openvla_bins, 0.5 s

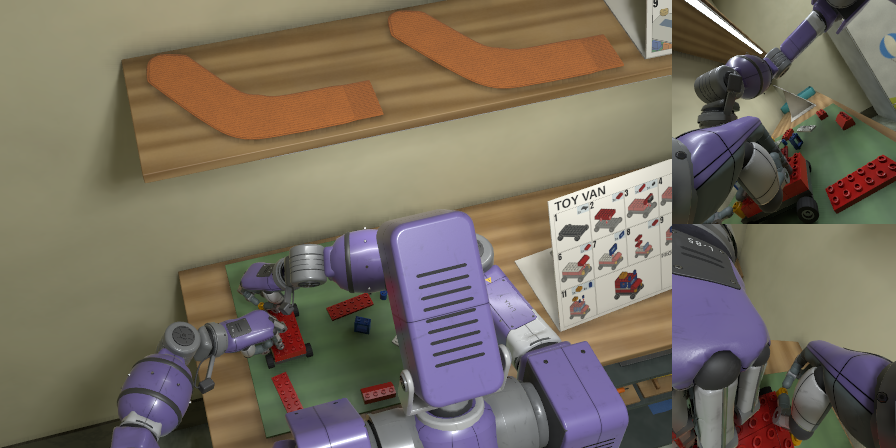R -151 167 1767, 0 60 80, -89 -37 28, 3, tips 17 33 106, 18 59 109, 7 45 63, -10 43 56. L -113 237 1696, 42 35 83, -79 60 15, 0, tips 21 -44 80, 18 -48 125, 6 -44 74, -10 -40 66. Base. Camera 2361, 0 -59 -81

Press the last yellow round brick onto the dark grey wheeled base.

128 129 131 128 128 128 0 128 128 128 128 128 128 128 128 128 128 128 128 128 128 128 128 128 128 0 128 128 128 127 128 128 128 128 128 128 128 128 128 128 128
